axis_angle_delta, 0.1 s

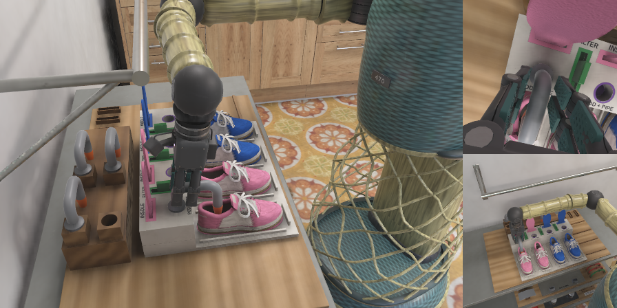R 768 61 137, 16 -6 -99, -33 -94 0, 36. Base. Camera 971 645 721, -37 -69 -63, -88 47 0

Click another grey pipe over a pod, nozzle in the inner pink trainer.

position: 0.1 0.1 1.2; rotation: 0.89 0.17 -0.42 0.1
base: 0.0 0.0 0.0
